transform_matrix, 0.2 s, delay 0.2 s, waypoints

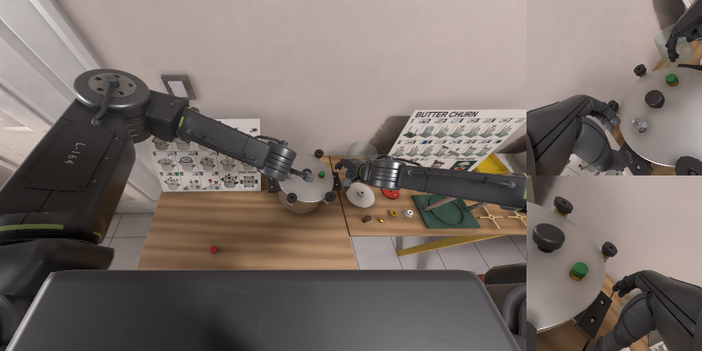R 447 -283 146, 0 0 -100, 100 5 0, 78, tips 12 -6 104, 20 85 105, 5 84 106, -9 36 48, -19 35 43. L 435 -67 209, 0 -1 -100, -97 25 0, 39, tips 13 -14 105, 20 -65 106, 5 -65 105, -8 -34 55, -18 -33 50. Base. Head 0 58. Camera 123 -2 683, 53 0 -85, 0 -100 0
right matrix: -0.048 0.999 0.005 0.447 0.999 0.048 0.002 -0.283 0.002 0.005 -1.000 0.146; gripper: 0.078; thumb: 0.012 -0.006 0.104; index: 0.020 0.085 0.105; middle: 0.005 0.084 0.106; ring: -0.009 0.036 0.048; little: -0.019 0.035 0.043
left matrix: -0.249 -0.969 0.002 0.435 -0.969 0.249 -0.006 -0.067 0.005 -0.003 -1.000 0.209; gripper: 0.039; thumb: 0.013 -0.014 0.105; index: 0.020 -0.065 0.106; middle: 0.005 -0.065 0.105; ring: -0.008 -0.034 0.055; little: -0.018 -0.033 0.050
base: 0.000 0.000 0.000
head: -0.001 1.012

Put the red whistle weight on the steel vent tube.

right matrix: -0.339 0.941 0.005 0.397 0.941 0.339 0.003 -0.300 0.001 0.005 -1.000 0.169; gripper: 0.081; thumb: 0.012 -0.008 0.104; index: 0.020 0.086 0.105; middle: 0.005 0.086 0.106; ring: -0.009 0.034 0.053; little: -0.018 0.033 0.049
left matrix: -0.475 -0.880 -0.005 0.383 -0.880 0.475 0.002 0.018 0.001 0.005 -1.000 0.165; gripper: 0.038; thumb: 0.013 -0.013 0.105; little: -0.018 -0.033 0.049
base: 0.001 0.000 0.000
head: 0.003 1.010
